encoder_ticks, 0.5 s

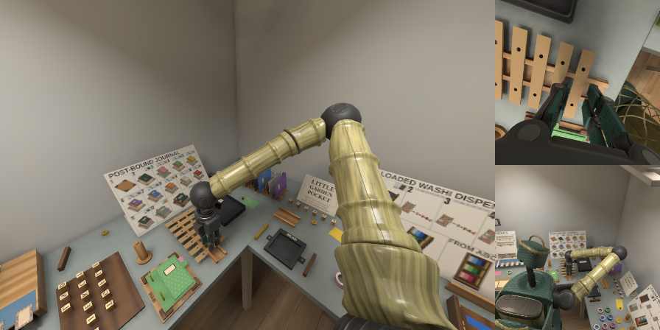R joints 120 41 54 129 -83 -64 -30, 557 -118 58, 1 1 -100, -94 -34 -2, 29. Torso joints 560. Base. Head -29 30. Camera 129 -44 634, 76 -42 -50, -49 -87 0
3410,2516,2658,3521,1108,1324,1705,29,560,0,0,2048,1718,2388

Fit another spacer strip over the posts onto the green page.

3379,2512,2649,3517,1073,1337,1717,29,561,0,0,2048,1718,2388
